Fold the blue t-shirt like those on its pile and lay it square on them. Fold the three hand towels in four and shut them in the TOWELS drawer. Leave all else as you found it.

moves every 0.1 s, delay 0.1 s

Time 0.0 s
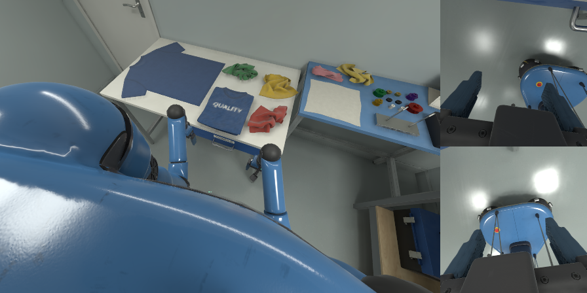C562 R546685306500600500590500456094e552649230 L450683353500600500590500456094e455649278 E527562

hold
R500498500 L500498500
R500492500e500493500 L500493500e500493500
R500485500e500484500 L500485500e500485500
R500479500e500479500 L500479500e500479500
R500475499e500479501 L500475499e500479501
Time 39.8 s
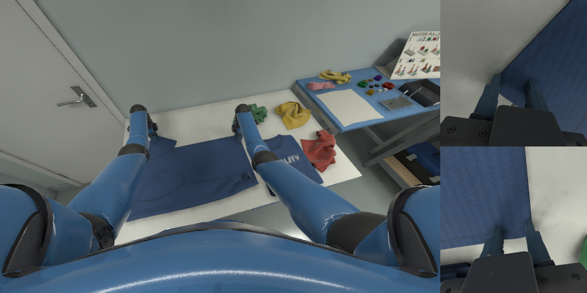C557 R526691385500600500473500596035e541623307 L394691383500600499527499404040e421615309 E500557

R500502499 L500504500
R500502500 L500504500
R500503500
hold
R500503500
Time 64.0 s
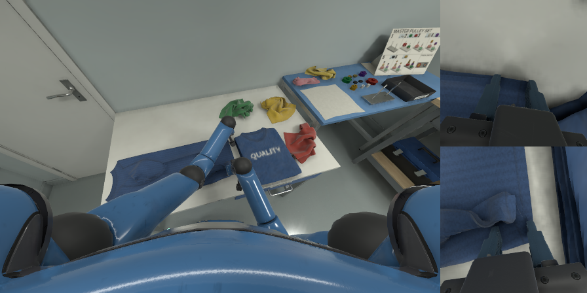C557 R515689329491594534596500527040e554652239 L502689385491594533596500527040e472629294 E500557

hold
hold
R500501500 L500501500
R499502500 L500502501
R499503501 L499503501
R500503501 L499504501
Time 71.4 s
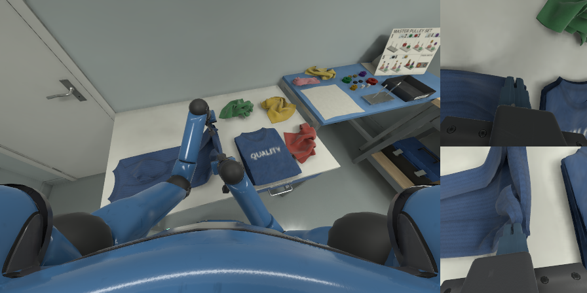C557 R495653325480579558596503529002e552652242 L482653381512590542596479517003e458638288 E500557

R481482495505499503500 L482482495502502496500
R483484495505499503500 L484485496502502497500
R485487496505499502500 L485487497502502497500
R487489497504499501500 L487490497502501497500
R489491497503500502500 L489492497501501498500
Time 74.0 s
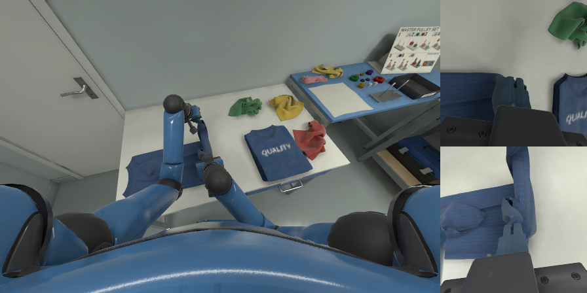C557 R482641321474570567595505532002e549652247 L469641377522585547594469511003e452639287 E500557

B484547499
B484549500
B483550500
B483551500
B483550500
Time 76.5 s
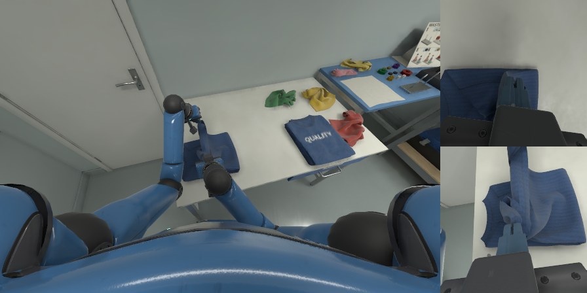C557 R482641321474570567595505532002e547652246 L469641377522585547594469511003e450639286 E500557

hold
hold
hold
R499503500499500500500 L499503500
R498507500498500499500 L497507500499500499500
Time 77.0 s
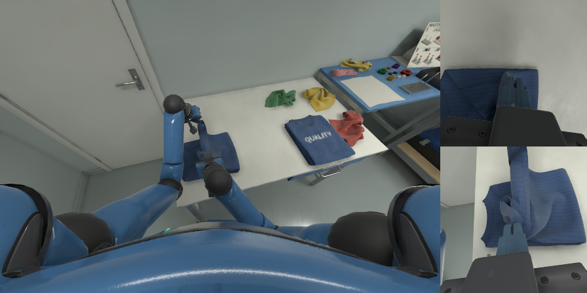C557 R482641321474570567595505532002e547652246 L469641377522585547594469511003e450639286 E500557

R498510501498500499500 L496509500498500498500
R497512501497500499500 L495511500498501498500
R496515500496501499500 L493514500498501498500
R495517500496501498500 L492517500497500497500
R494521501495500498500 L491521499497500497500
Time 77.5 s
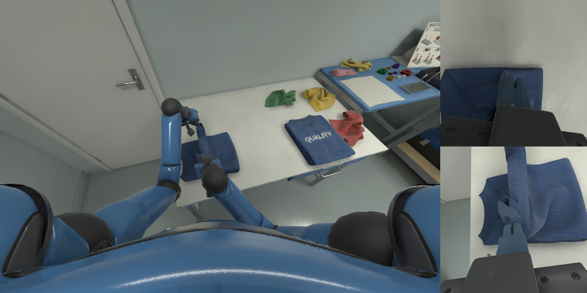C557 R480648321477574563595504530002e546652246 L466648378526586544593466512003e448640285 E500557

R493524501494501498500 L490524499496501497500
R492527501493501497500 L490526499496501496500
R492529500493501497500 L489528499496501496500
R492530500493501497500 L488529499496501497500
R491529500493500497500 L489529499495500498500
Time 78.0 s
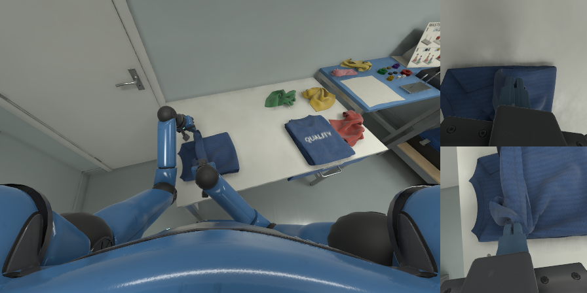C557 R476663322482582554596503528002e544651248 L461662377532587537591461513003e444642282 E500557

R492527500494500498500 L490528498495500498500
R492525500495501498500 L490526499496500498500
R493522500495501498500 L491523499497500499500
R494519499495500498500 L493519499497500499500
R495516499496500498500 L495516498498500499500
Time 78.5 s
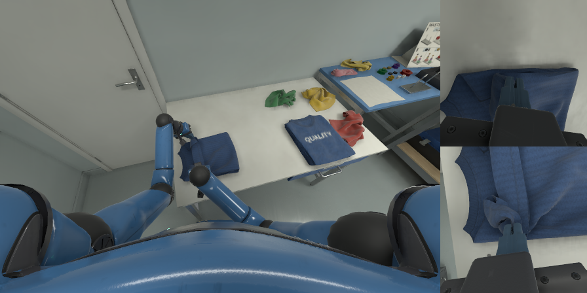C557 R472677322487588545596501527002e541651250 L456677376535589530590459516003e442642281 E500557

R496513500 L495513499498500499500
R496510500498500499500 L496511499
R497508499 L497509499499500500500
R499504499499500500500 L498505499499500500500
hold
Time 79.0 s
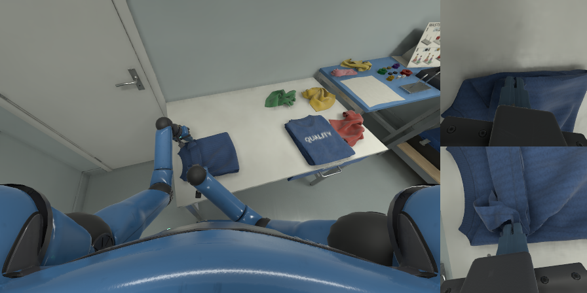C557 R470683322489590541596500527002e539650252 L453683376536589527589458517002e441642281 E500557

R500500500
hold
hold
hold
R500500500500500500516 L500500500500500500515
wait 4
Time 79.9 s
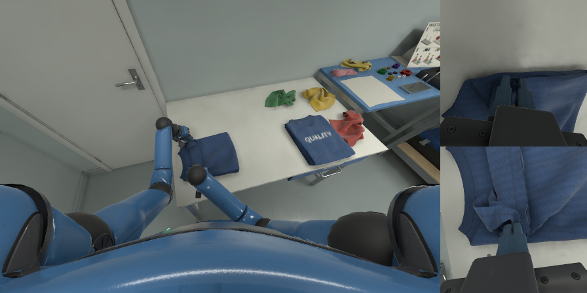C557 R470683322488590541596500527002e539650252 L453683376536589527589458517018e441642282 E500557

hold
hold
hold
R499500500 L498500500
R495500499 L494500499
R492499498 L490499498
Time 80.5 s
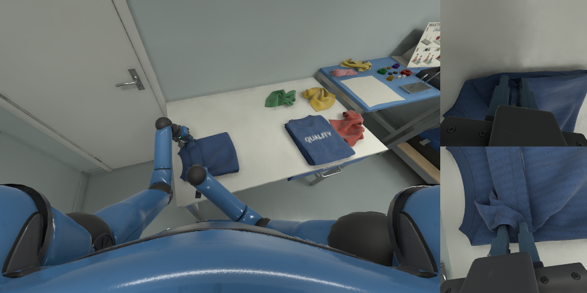C557 R469683322488590541596500527018e539650252 L452683376536589527589458517017e440642282 E500557

R490498498 L488498497
R489497498 L488496496
R489494497500500501500 L488494496500500502500
R490490497501499503500 L488491497500499505500
R490487497501498504500 L489487497501499506500
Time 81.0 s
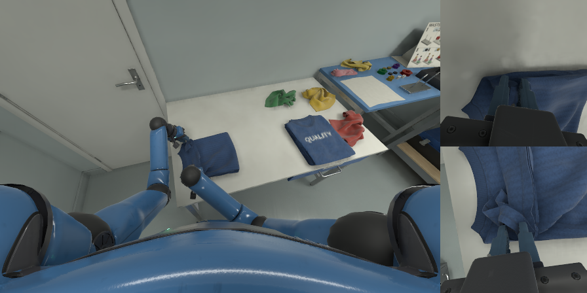C557 R464681320488590541596501527018e536650253 L446681374534590527590460517017e439642281 E500557

R493485498501498504500 L492484498501499507500
R497484499501499503500 L496484499501498507500
R502484501501499503500 L501484501501498507500
R507484502501498503500 L505484502501498507500
R511485502501498503500 L508484503502498507500
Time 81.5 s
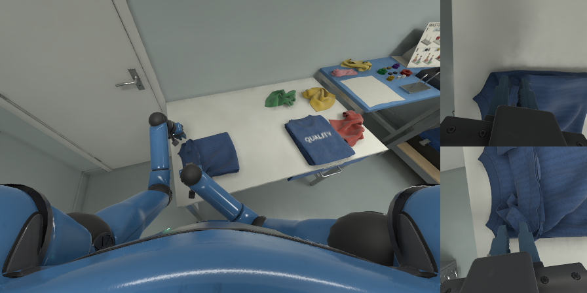C557 R462673320480588543595507530018e535650253 L444673374522593530594472520017e440643281 E500557

R513486502501499502500 L511486502502499507500
R515487503501499502500 L513487502501499506500
R515489503501499502500 L514489503501499505500
R515492503 L513491504501499504500
R514493502500500501500 L512493503500499504500
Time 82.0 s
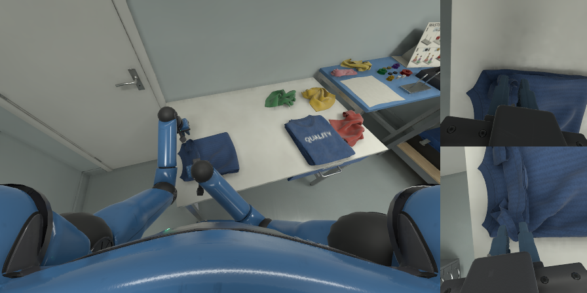C557 R470666321476587544594510533018e540651252 L450666375510594532596482521017e444642282 E500557

R512494502500500502500 L511494502500499503500
R511495502501499501500 L511495502501500502500
R508496502 L507496501501500501500
L503498500
hold
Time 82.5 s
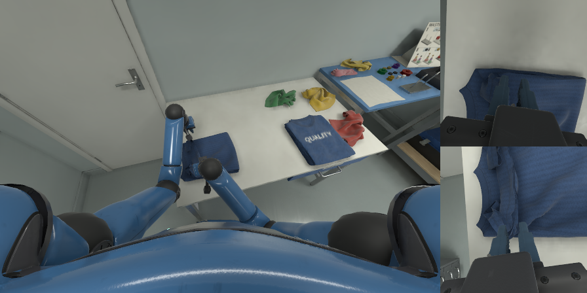C557 R475663322474586544594512533018e543651250 L455663376506594533596486522017e447641284 E500557

hold
B500499500
B503491500
B508477500
B513463500
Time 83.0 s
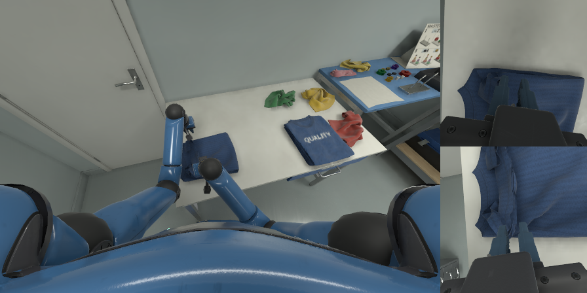C557 R476663323474586544594511533018e544651250 L456663377506594533596485522017e448641284 E500557

B515455500
B515455500
B512463500
R497499498500500500500 L496499499500500500500 B508476501
hold
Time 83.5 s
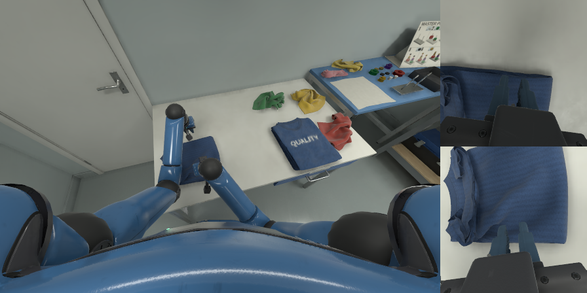C557 R474663322473586544593512533018e539651249 L454663376505594533597487522017e443641283 E500557

hold
hold
hold
hold
hold
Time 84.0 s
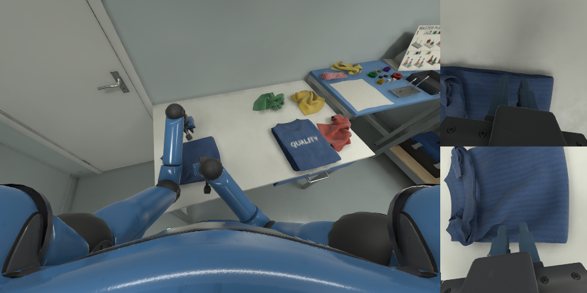C557 R476663322474586544594511533018e544651250 L455663377506594533596486522017e448641285 E500557

hold
hold
hold
hold
R505500501499500500534 L506500500499500501534
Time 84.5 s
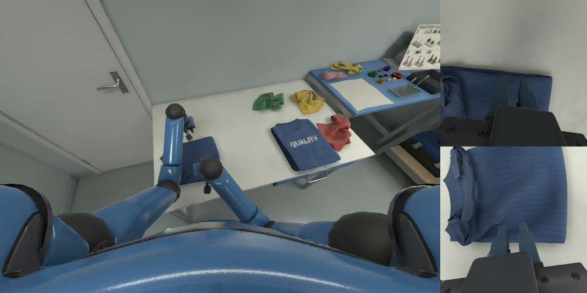C557 R476663322474586544594512533018e544651250 L455663377506594533597486522017e448641285 E500557

R511501501498500500500 L512500501498499503500
R515502502497500500500 L517501501498499504500
R517503502496500500500 L520502501497498505500
R520506503495499500500 L524503502496498507500
R522509504494499500500 L528505503496497508500
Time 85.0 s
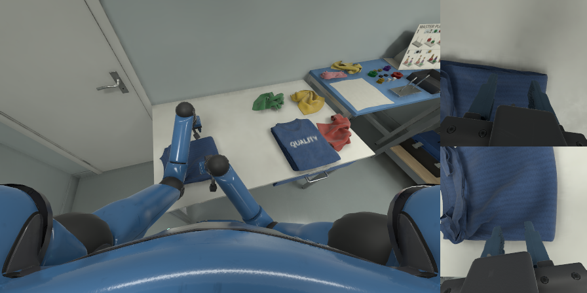C557 R482664323473588539593514533041e545651250 L463664377498596529597494525052e452639287 E500557

R523511504493500499500 L530508503495497509500
R521513504492500499500 L530511503494497509500
R518516504492499500500 L526514503495498508500
R514518504493499499500 L522517503496498506500
R510518503495500499500 L518519503497499504500
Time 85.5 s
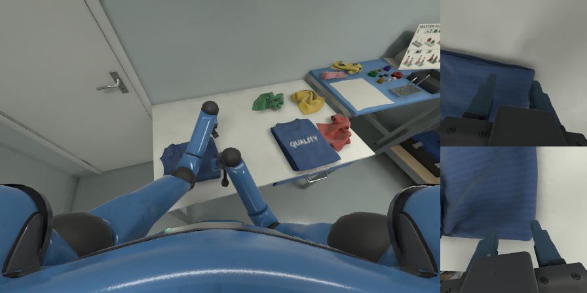C557 R493672326473593526593518532052e547651249 L478670379482596519595512529051e462633294 E500557

R507516503496500499500 L514519502498499503500
R505513502496500499500 L509517501498499503500
R503509501 L507513501
R502505501499500500500 L504507501
R500501500 L501501500500500500500
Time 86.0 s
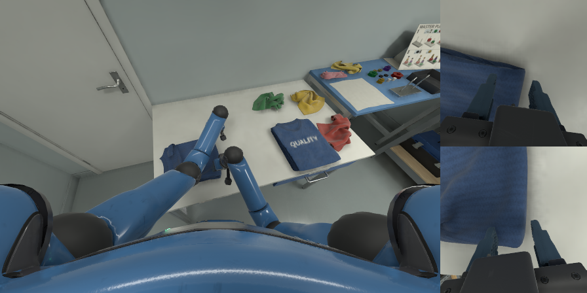C557 R496679327475595520593518531052e548651250 L484679380476596515593519530051e468628297 E500557

hold
hold
R500502500 L500503499
R500506500 L500506499
R499510499 L500510499
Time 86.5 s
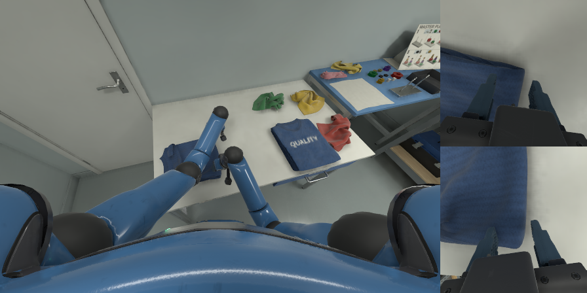C557 R496680327475595519593518531052e548651250 L484680380476596515593519530051e468628297 E500557

R498512499 L500513498
R498514499 L500514497
R498514499 L500513497
R499510500 L500511498
R500507500 L500508499
